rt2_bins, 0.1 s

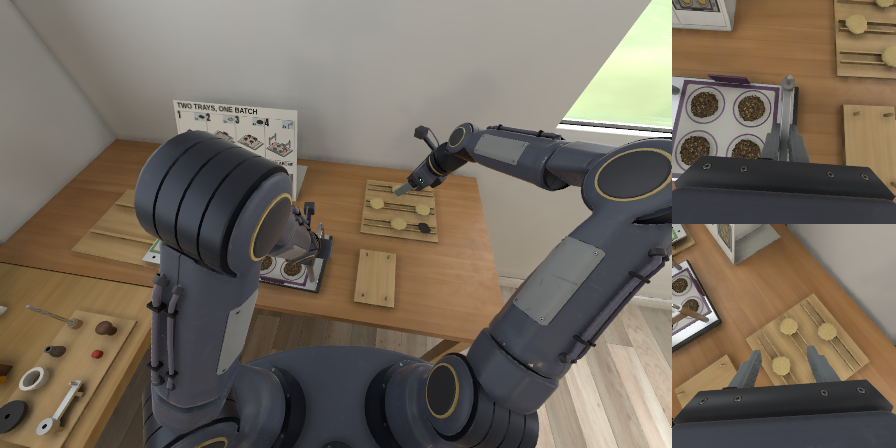R 590 -212 174, 32 38 -87, 76 -65 0, 65. L 435 48 81, 47 -10 -88, -22 -98 0, 11. Base. Camera 48 -3 718, 60 -1 -80, -1 -100 0

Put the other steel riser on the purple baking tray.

0 128 128 128 128 128 128 105 128 128 128 128 128 128 254 128 128 128
